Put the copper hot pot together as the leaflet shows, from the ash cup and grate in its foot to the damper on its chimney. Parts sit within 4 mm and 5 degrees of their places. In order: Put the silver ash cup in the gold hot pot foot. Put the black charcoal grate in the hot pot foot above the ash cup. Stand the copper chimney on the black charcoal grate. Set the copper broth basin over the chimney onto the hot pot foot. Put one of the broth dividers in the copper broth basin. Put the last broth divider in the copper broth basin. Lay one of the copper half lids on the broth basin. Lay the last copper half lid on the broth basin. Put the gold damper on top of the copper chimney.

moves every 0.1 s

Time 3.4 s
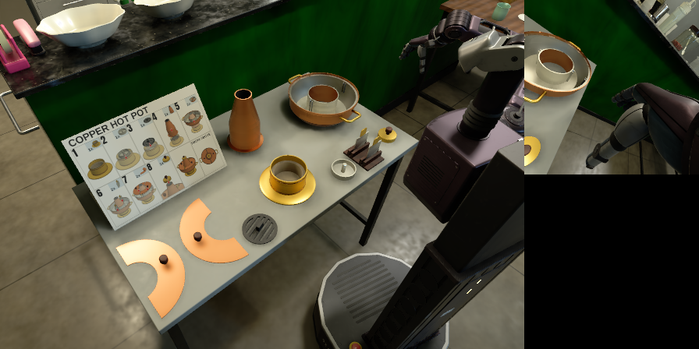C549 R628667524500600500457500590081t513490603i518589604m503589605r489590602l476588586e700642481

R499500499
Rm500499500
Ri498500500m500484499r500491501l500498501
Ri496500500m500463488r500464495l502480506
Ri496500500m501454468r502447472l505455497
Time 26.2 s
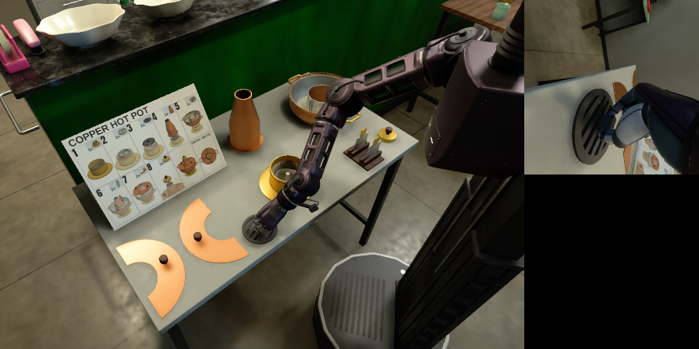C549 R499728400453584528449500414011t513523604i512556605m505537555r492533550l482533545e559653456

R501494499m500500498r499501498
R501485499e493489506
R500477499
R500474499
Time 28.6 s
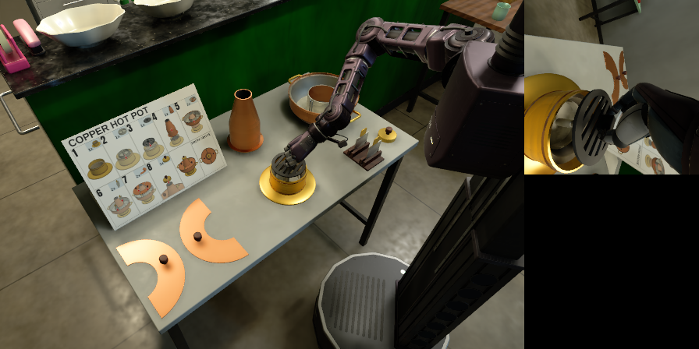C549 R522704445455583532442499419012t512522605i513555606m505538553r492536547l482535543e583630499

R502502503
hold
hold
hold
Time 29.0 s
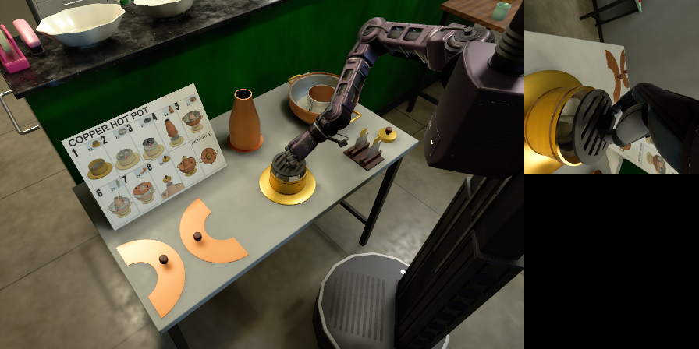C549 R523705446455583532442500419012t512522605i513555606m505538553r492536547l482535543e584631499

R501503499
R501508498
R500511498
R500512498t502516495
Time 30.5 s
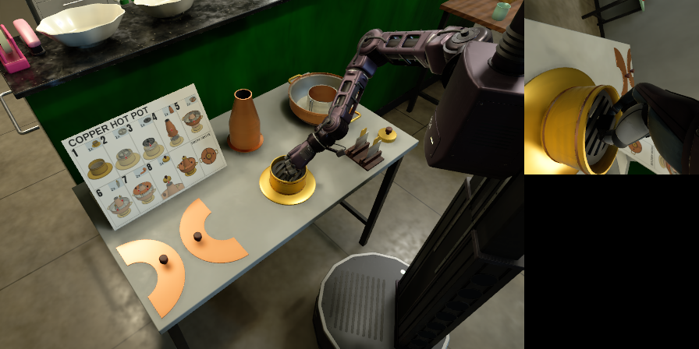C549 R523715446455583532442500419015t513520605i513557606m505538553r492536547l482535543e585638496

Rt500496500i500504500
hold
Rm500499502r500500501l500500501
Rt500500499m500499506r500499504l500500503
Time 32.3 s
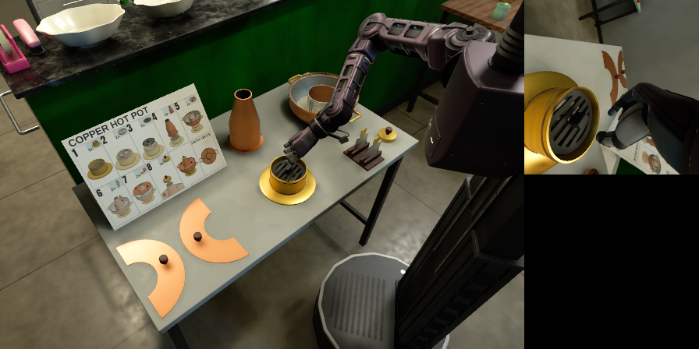C549 R523701446455583532442500419019t513518605i513561606m505536563r492534555l482533550e584628500

Rt499483501i503518501m498511528
Rt500476499i506524499m499536539
Rt501479497i505519497m500546530
Ri504510497m502540512
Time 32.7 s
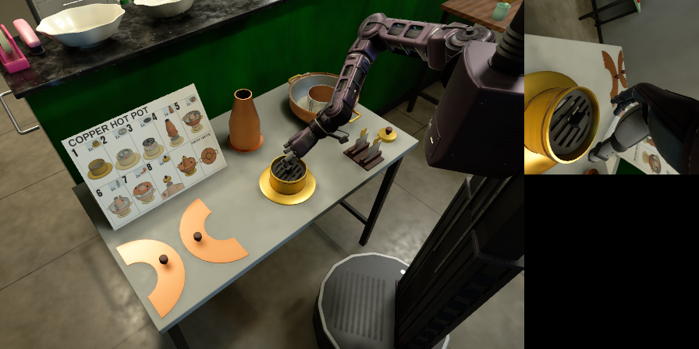C549 R523701446455583532442500419075t513493604i518586605m504575605r492534555l482533550e584628500

Rm502522502
hold
Rm500503500
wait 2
R497492503500502500500t499505502i500499500m500497500
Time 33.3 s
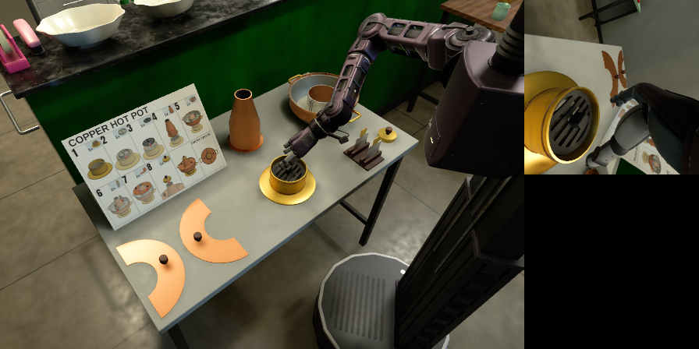C549 R523701446455583532442500419081t513490603i520586605m505589605r492534555l482533550e584628500

R494482508500504500500t499506502i500497500m500495500
R489470513500506500500i500498500
R485462517501508500500t500502500i501502499m500501500
R481458523501510500500t501511502i500501500m500496501r500500499l500500499
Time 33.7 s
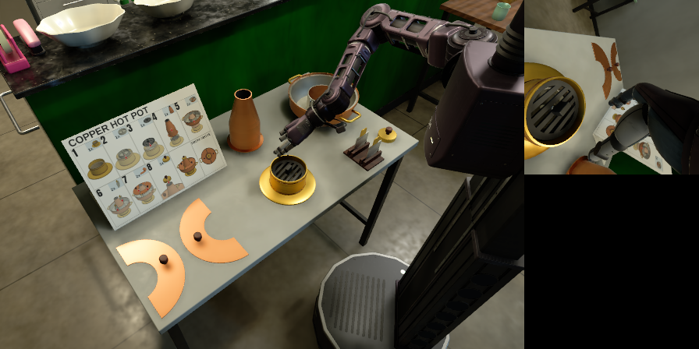C549 R519691451458583536435500424074t512496605i519579607m505585606r492534555l482533550e585621502

R479459526500511500500t500501500i501504499m500497500r500500501l500501500
R476463531500511500500t500510501i500501500m500494500r500500499
R473470533501511500500t501525499i499492501m500488499r500500498l500500498e499475502
R470477537501511501500t500499500i500502499m500499500r500500501l500499500e495479499
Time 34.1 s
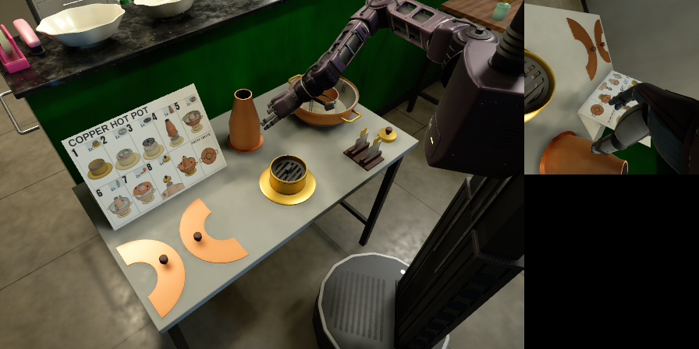C549 R509676464464583542425500434056t513509606i519578607m505578606r492534554l482533549e585610504

R469484538501511501500t500487498m500505500r500500501e494486498
R468490540501511500500i501506498
R468494541501511500500
R468498542501510501500
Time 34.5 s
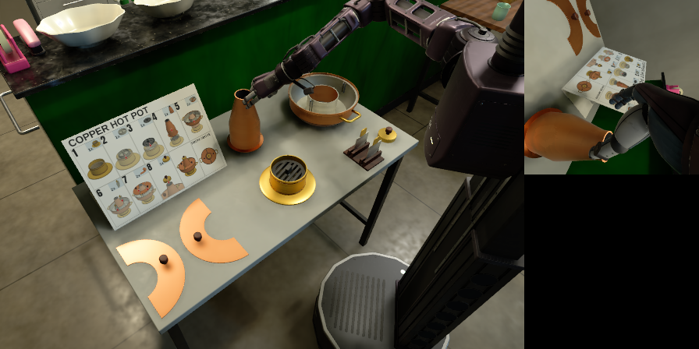C549 R496671481471583548415500447073t513497604i520582606m505582606r492534555l482532550e581606502

R470499539501509501500
R476499531501507501500
R483499521500506501500
R492499510
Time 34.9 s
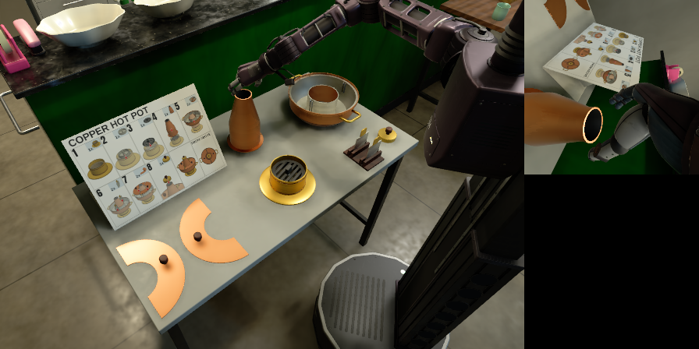C549 R486671495475583551410500457074t513497604i520583605m505583606r492534555l482532550e576605499

hold
R501499499501500500500
R501500499
hold
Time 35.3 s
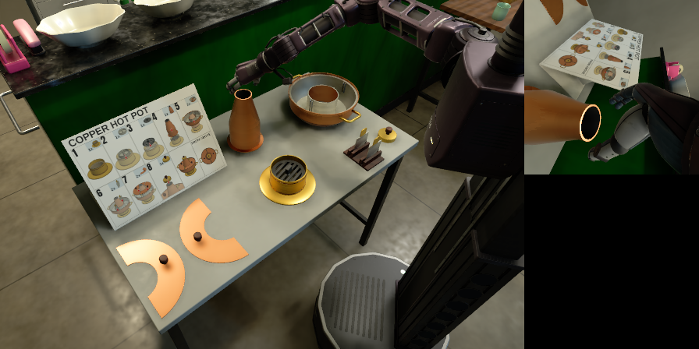C549 R485671496476582551410500457074t513497604i520583605m505583606r492534555l482532550e575606498

R501505499
R501513499
R501520500t500504501i500499500m500499500e495511497
R501522500t500511501i500495501m500496500r500500499l500501499
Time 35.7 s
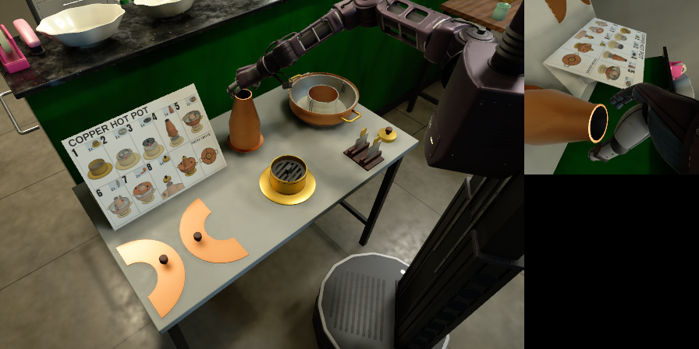C549 R485676496476582551410500457073t513497604i520582605m505582606r492534555l482532550e574608498

R501517499t500505501i500499501m500499500r499500500l500501500
R501509499t500510501i500495501m500495500r500500499l500501499
Rt500495499i500500499m500500499r500500501l500500501
hold
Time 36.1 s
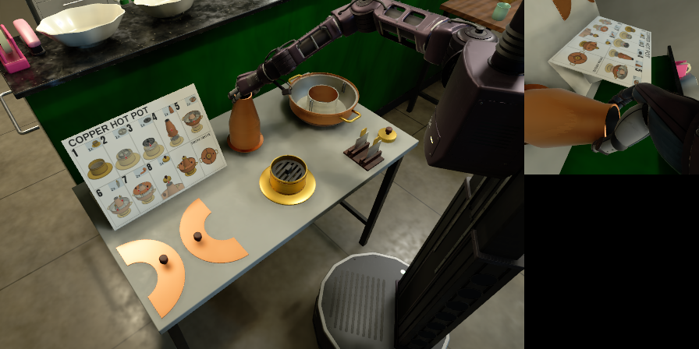C549 R486681496476582551410500457060t513505606i520578606m505578605r492534555l482533549e574611497

Ri500500499m500495500
Ri500496500
Ri500495500
Ri500495500m500495500
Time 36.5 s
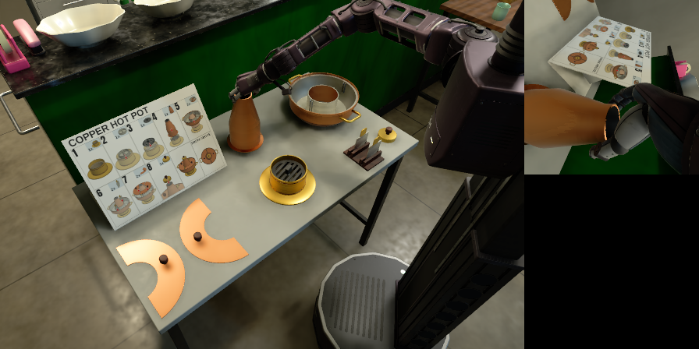C549 R485681496476582551410500457063t513499604i520575605m505574605r492534556l482533550e574611497

Ri500496500m500495500
Ri500495500m500500499
Ri500495500m500501500
Rt500502500i499500500m500499500
Rt500508501i500498500m500495500r500500499l501500499
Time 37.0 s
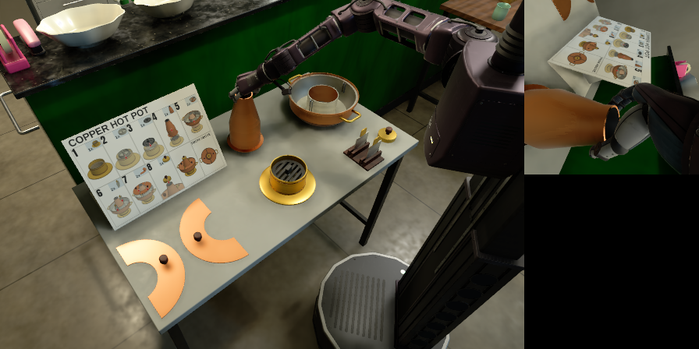C549 R485681496476582551410500457059t513500604i520572605m505572605r492534556l482533550e574611497

Rt500516501i500494500m500492499r500500497l501500498
Rt501522499i499490499m500489498
Ri499490499r500500497l500500498
Rt501519498i499488499m500488498l500500498
Rr500500498
Rr500500498l501501498
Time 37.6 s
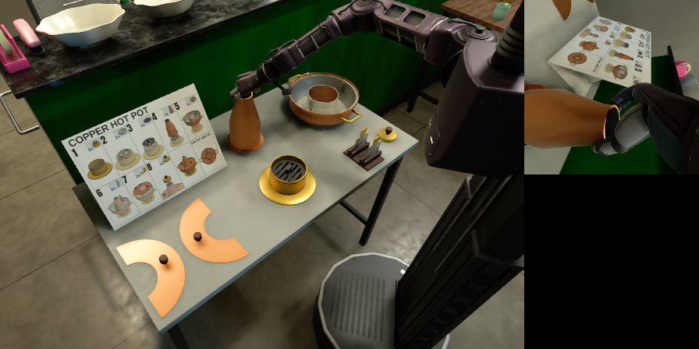C549 R485681496476582551410500457052t513505605i520570605m505569605r492533551l482533546e574611497

Rt501520498r500500498
hold
Rr500500498l500500498
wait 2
R502498498
Rr500501499l500501499
hold
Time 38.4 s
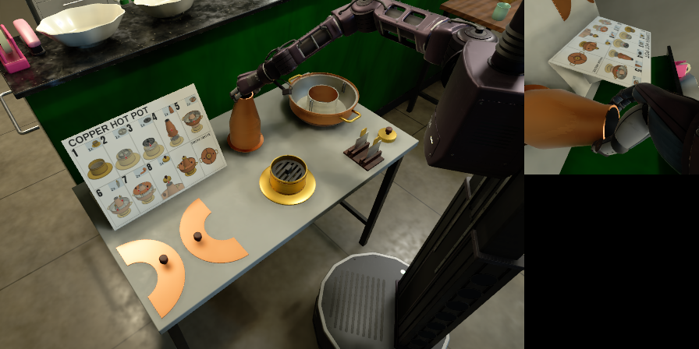C549 R486681496476582551410500457052t513505605i520570605m505569605r492534548l482534543e574611497

hold
hold
R501489498r499501500
R501479499
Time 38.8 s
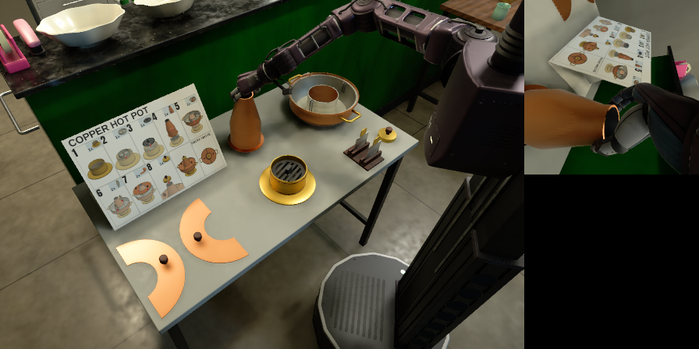C549 R486680496476582551410500457052t514505605i520570605m506569605r492535547l482535543e574611498

R500472499
R501473498
R501481497t499520498r500501499
hold
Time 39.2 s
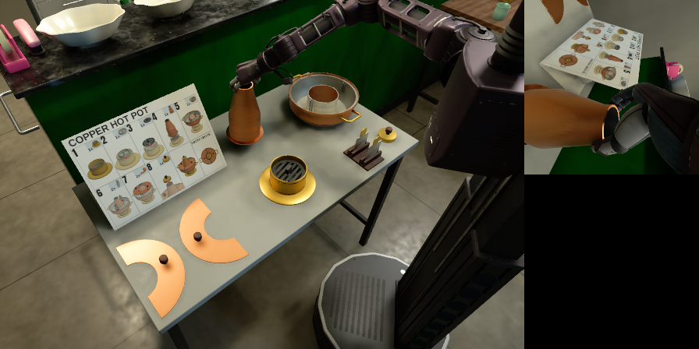C549 R486671496476582551410500457052t514505605i520570605m506569605r491535547l482535543e576605499

hold
hold
R502497498
R503495497500499500500
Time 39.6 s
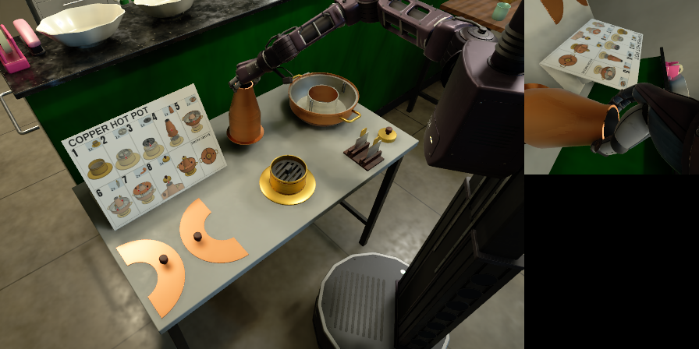C549 R486671496476582551410500457052t514505605i520570605m506569605r491536547l482535543e576605499

R504493494500497500500
R506490491500495500500
R510486487500492500500t498521498i499490499
R515482482500488500500
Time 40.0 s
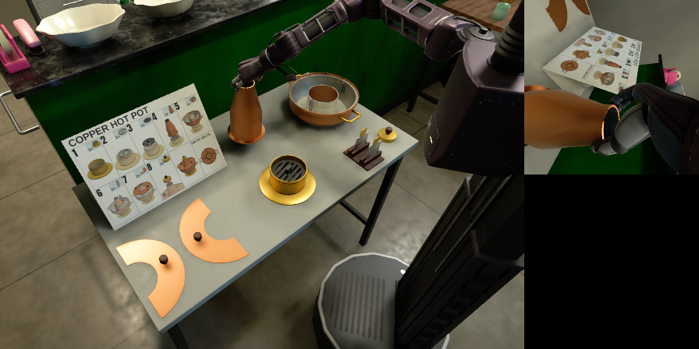C549 R488667493472582549413500451052t514505605i520570605m506569605r491536547l482535543e578602500

R520479477500485500500
R523477472500482500500
R526477467500480500500e523489509
R528478463500478500500e524494509
